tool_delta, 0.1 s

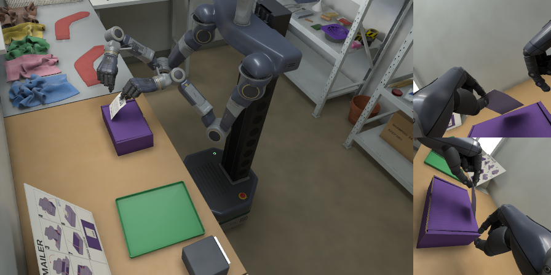R -331 948 1176, -2 95 -31, -6 -31 -95, 2, tips 15 34 124, 16 59 126, 7 43 74, -10 40 66, -21 39 59. L -253 904 1066, -67 67 -33, 55 74 40, 0, tips 15 -41 124, 17 -52 125, 7 -45 62, -10 -43 56, -22 -41 51. Base. Camera 1087, 7 72 69, 100 -10 0

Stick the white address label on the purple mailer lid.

R500500500t500500500i500500500r500500500l500500499 L500500500500498500500t501492497i502510496m500500500r500501500l500500500 B500500500
